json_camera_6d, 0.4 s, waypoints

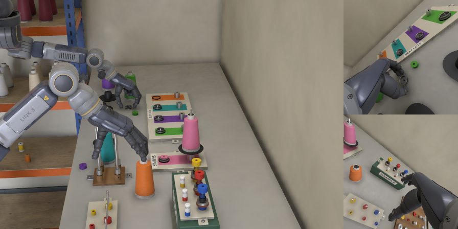R -130 97 1256, 1 91 42, 100 -4 6, 96, tips 15 -12 123, 21 106 124, 4 106 125, -13 107 122, -28 104 102. L -182 -41 2108, 5 91 42, -100 7 -4, 39, tips 15 -20 124, 24 -74 125, 7 -74 125, -10 -40 66, -21 -39 60. Base. Camera 1693, -1 -91 -41
{"right": {"position": [-0.130, 0.097, 1.256], "rotation": [-0.069, -0.414, 0.908, 0.998, -0.038, 0.058], "gripper": 0.096, "thumb": [0.015, -0.012, 0.123], "index": [0.021, 0.106, 0.124], "middle": [0.004, 0.106, 0.125], "ring": [-0.013, 0.107, 0.122], "little": [-0.028, 0.104, 0.102]}, "left": {"position": [-0.182, -0.041, 2.108], "rotation": [0.065, 0.415, -0.908, -0.997, 0.074, -0.037], "gripper": 0.039, "thumb": [0.015, -0.020, 0.124], "index": [0.024, -0.074, 0.125], "middle": [0.007, -0.074, 0.125], "ring": [-0.010, -0.040, 0.066], "little": [-0.021, -0.039, 0.060]}, "base": [0.000, 0.000, 0.000]}

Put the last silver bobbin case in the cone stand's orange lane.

{"right": {"position": [-0.130, 0.097, 1.256], "rotation": [-0.069, -0.415, 0.907, 0.998, -0.038, 0.058], "gripper": 0.096, "thumb": [0.015, -0.012, 0.123], "index": [0.021, 0.106, 0.124], "middle": [0.004, 0.106, 0.125], "ring": [-0.013, 0.107, 0.122], "little": [-0.028, 0.104, 0.102]}, "left": {"position": [-0.182, -0.037, 2.110], "rotation": [0.066, 0.415, -0.907, -0.997, 0.074, -0.038], "gripper": 0.029, "thumb": [0.015, -0.024, 0.124], "index": [0.024, -0.068, 0.125], "middle": [0.007, -0.067, 0.125], "ring": [-0.011, -0.040, 0.066], "little": [-0.021, -0.039, 0.059]}, "base": [0.000, 0.000, 0.000]}
